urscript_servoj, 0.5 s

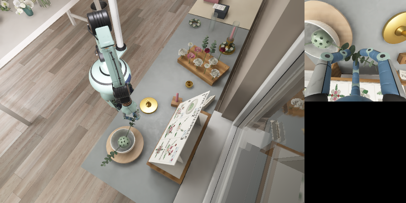R joints 39 16 121 13 29 -107, 348 -272 173, 16 -8 -98, 54 84 2, 29, tips 0 -21 146, 20 11 145, -20 14 147. Torso joints 303. Base. Camera 760 -616 1236, -30 40 -87, 87 49 -7
servoj([0.6806, 0.2794, 2.1193, 0.2190, 0.4978, -1.8603])
rq_move(203)
set_thumb([0.000, -0.021, 0.146])
set_index([0.020, 0.011, 0.145])
set_middle([-0.020, 0.014, 0.147])
set_torso([0.303])
set_base([0.000, 0.000, 0.0000])

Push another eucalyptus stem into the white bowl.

servoj([0.7012, 0.3106, 2.1001, 0.2319, 0.4881, -1.8911])
rq_move(230)
set_thumb([0.000, -0.013, 0.143])
set_index([0.009, 0.008, 0.141])
set_middle([-0.007, 0.006, 0.140])
